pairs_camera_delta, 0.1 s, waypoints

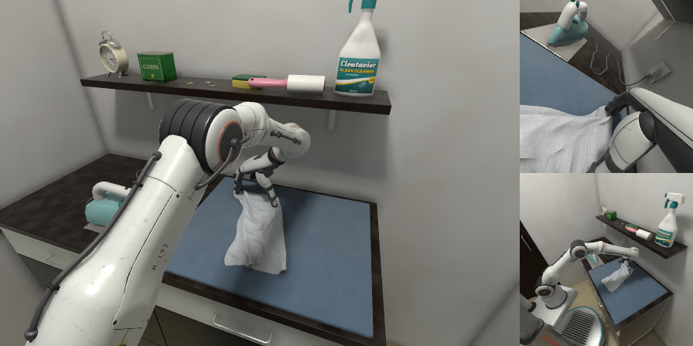R -16 83 954, 4 81 59, -83 -30 47, 136, tips 21 -14 176, 34 143 178, 9 143 178, -14 57 94, -30 56 85. Camera 578, 0 -86 -51

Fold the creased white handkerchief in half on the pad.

position x=-2 y=+1 z=+3 rotation rx=+0.2 ry=-0.2 rz=+0.3 grip=-1 thumb thumb_x=+1 thumb_y=-2 thumb_z=-1 index index_x=+0 index_y=+2 index_z=+0 middle middle_x=+0 middle_y=+3 middle_z=+0 ring ring_x=+0 ring_y=+0 ring_z=+0 little little_x=+0 little_y=+0 little_z=+0
